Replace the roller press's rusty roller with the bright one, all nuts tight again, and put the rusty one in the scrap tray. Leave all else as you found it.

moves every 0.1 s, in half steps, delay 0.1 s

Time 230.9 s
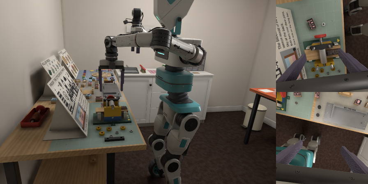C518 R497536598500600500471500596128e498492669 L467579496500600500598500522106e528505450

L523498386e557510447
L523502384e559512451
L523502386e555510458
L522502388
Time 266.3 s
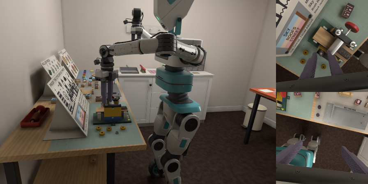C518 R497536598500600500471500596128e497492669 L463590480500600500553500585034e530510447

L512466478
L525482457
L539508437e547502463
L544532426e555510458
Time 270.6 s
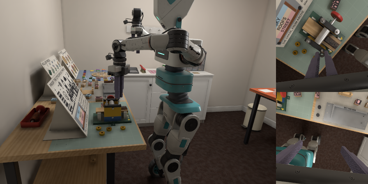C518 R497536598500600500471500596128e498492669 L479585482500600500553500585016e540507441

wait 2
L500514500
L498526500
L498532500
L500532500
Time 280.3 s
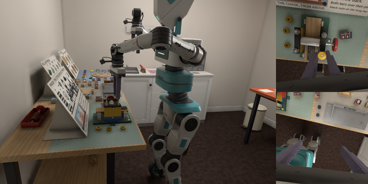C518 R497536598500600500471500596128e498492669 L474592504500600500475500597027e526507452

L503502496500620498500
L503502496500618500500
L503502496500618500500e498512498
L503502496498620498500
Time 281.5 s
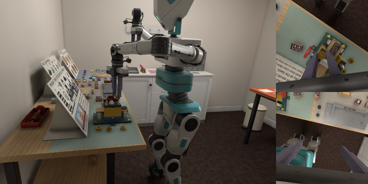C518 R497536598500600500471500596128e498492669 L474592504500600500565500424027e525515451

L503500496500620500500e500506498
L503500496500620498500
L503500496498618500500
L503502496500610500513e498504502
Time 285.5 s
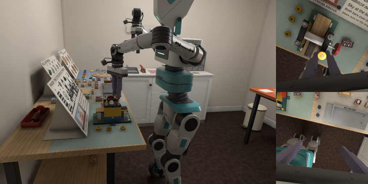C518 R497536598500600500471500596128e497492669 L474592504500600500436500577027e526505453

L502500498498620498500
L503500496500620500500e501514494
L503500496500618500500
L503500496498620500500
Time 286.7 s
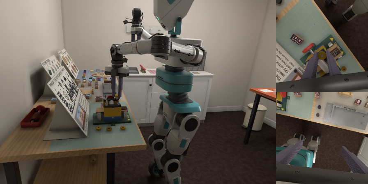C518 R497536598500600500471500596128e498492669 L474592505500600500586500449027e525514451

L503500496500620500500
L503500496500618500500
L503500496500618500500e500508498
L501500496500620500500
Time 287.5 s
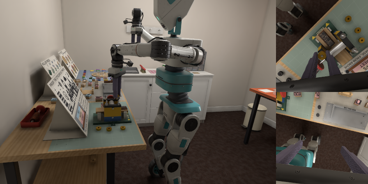C518 R497536598500600500471500596128e497492669 L474592504500600499461500408039e525517450

L500500500
hold
L498500502500492500500e500492502
L500500500500450500500e500490502
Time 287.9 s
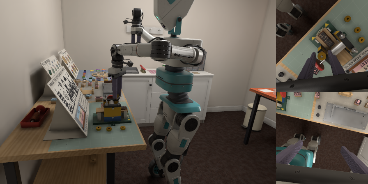C518 R497536598500600500471500596128e497492669 L474592504500600500463500407040e525517450

L500500500500406500500
L500500500500386500500e500492502
L500500500500382500500
L500498500500382500500e502490500
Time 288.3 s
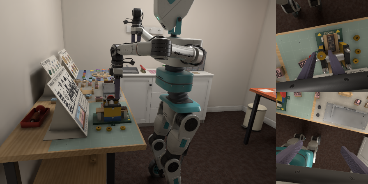C518 R497536598500600500471500596128e497492669 L474592504500600500530500405040e525516450

L500500500500382500500
L500500500498382500500e499488504
L500500500498380500500
L500498500500380500500
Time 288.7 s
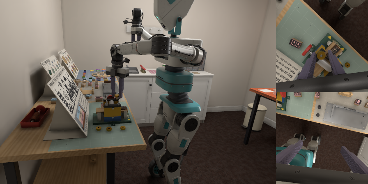C518 R497536598500600500471500596128e497492669 L474592504501600499593499464040e525514451

L500500500500382500500e502490500
L500502500500382500500
L500500500498382500500e499484506
L500500500500382500500
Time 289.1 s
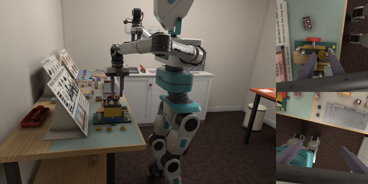C518 R497536598500600500471500596128e497492669 L474592504501600500580500560040e525511451

L500498500500382502500
L500500500500382500500e499486506
L500500500500382500500
L500500500500382500500
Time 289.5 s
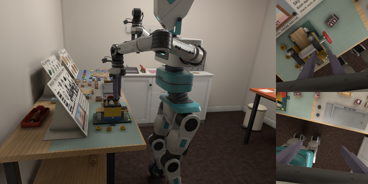C518 R497536598500600500471500596128e497492669 L474592504500600500514500599040e526509452

L502500500500382500500e499484508
L500500500500382500500
L500500500500382500500e499484508
L500500500500382500500
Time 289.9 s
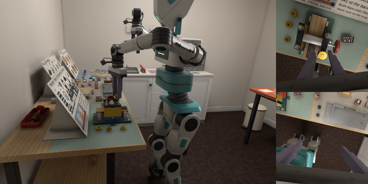C518 R497536598500600500471500596128e497492669 L474592504500600500432501573040e526506453

L500500500500382500500e501482508
L500500500500382500500
L498498500500388502460
L500500500500426500500
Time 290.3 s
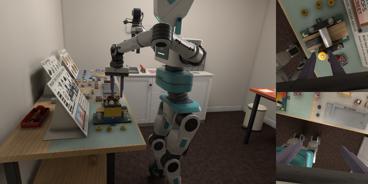C518 R497536598500600500471500596128e497492669 L474592504500600500402500483040e526501455

L500500500500470500500e499490506
L500500500500492500500
hold
hold
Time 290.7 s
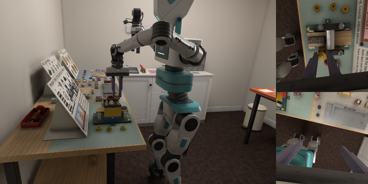C518 R497536598500600500471500596128e497492669 L474592504500600500405500469027e526500456

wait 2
L502500500500550500500
L502500500500600500500
L502500500500618500500e499516492
L502500500500620500500
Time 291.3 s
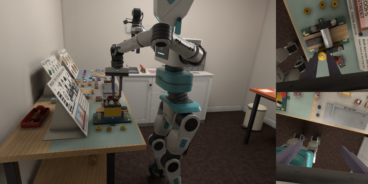C518 R497536598500600500471500596128e497492669 L474592504500600500401500516027e525503454

L504500501500620498500
L504500501500620498500e501516492
L504500501500620498500
L506500499500620498500e501512494
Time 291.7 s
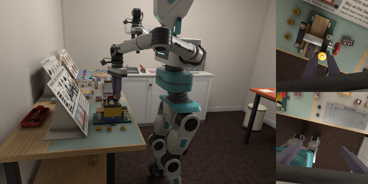C518 R497536598500600500471500596128e497492669 L473592504500600500442500581027e525506453

L506500499500620498500
L507500497500620498500
L507500497500618498500e501512496
L507500497498618498500
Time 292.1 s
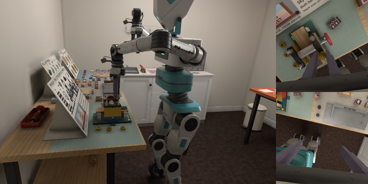C518 R497536598500600500471500596128e498492669 L473592505500600500538500593027e525510452

L505500495498620498500
L505500495498620500500e501510496
L505500495498620500500
L503500492498620500500e500506498
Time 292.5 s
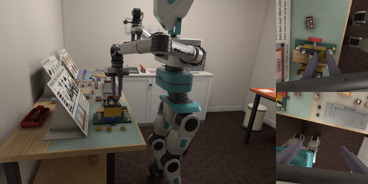C518 R497536598500600500471500596128e498492669 L473592505500600500592500539027e525512451

L503500492498620500500e500506498
L503500492498618500500e498508500
L501500494498618500500e500506498
L501500494498620500500
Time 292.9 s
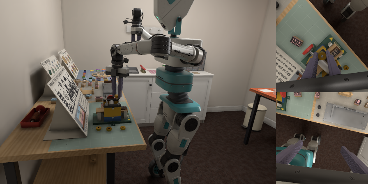C518 R497536598500600500471500596128e497492669 L474592505500600500582500442027e525514451

L501500494500620500500
L499500494500620500500e500508498
L499500496500618500500
L499500496500610500513
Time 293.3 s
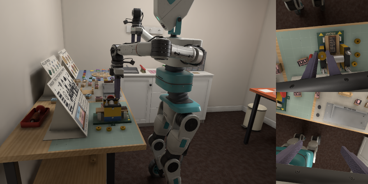C518 R497536598500600500471500596128e497492669 L474592504501600500505500400027e525516450

L498500498500570500500
hold
hold
hold
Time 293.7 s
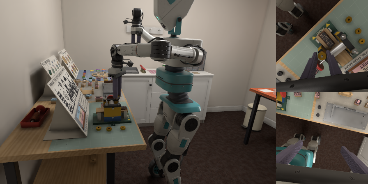C518 R497536598500600500471500596128e497492669 L474592504501600500464500407040e525517450

L500500500500500500500
L500500500500492500500e500490502
L500500500500450500500
L500500500500406500500
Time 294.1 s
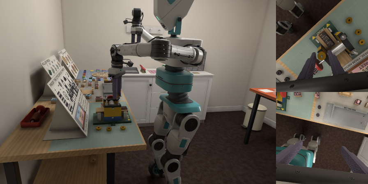C518 R497536598500600500471500596128e497492669 L474592504500600500480500402040e525516450

L502502500500386500500e500492502
L500500500500382500500
L500498500498382502500
L500500500498382500500e502490500
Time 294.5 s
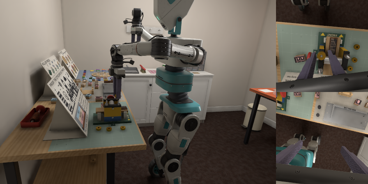C518 R497536598500600500471500596128e497492669 L474592504501600500553500415040e525515450

L500500500500382500500
L500500500500380500500e499488504
L500500500500380500500
L500500500500382500500
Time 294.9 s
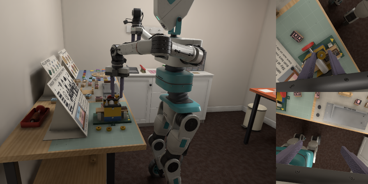C518 R497536598500600500471500596128e497492669 L474592504500600500600500501040e525513451

L500500500500382500500e499488504
L500500500498382500500
L500500500498382500500
L500500500500382500500e502488502
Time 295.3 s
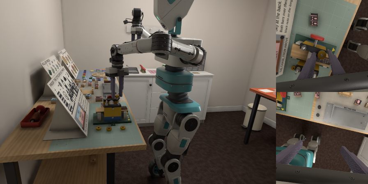C518 R497536598500600500471500596128e497492669 L474592504501600499562500578040e525511452

L500500500500382500500
L500500500500382500500e501484504
L500498502500382502500
L500500500500382500500
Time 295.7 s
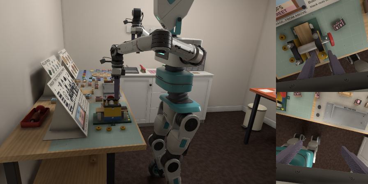C518 R497536598500600500471500596128e497492669 L474592504500600500477501597040e525507453

L500500500500382500500e501482506
L500500500500386500460
L500500500500406500500
L500500500500434500500
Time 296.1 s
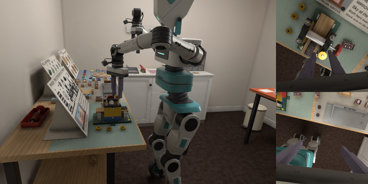C518 R497536598500600500471500596128e497492669 L474592504500600500417501556040e525505454

L500500500500466500500
hold
L502500498500498500500
hold
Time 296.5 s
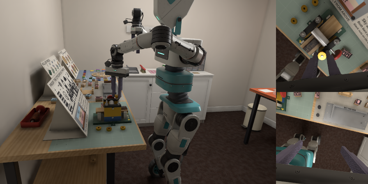C518 R497536598500600500471500596128e497492669 L474592504500600500407500536026e525504454

hold
hold
L502500498500552500500e500502500
L504500499500602500500
L504500501500618498500
